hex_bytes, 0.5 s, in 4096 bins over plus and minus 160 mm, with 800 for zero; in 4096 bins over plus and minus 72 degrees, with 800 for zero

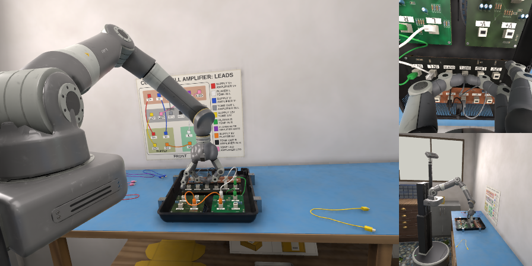R -2 384 875, -1 100 1, -99 -1 14, 4, tips 0 -16 158, 30 96 176, 0 12 160, -30 95 176. Base. Camera 437, -2 19 98, 100 8 0

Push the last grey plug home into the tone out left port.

80880384F800800800FFF80080D7FA8007FF80F800800800800800800800800800
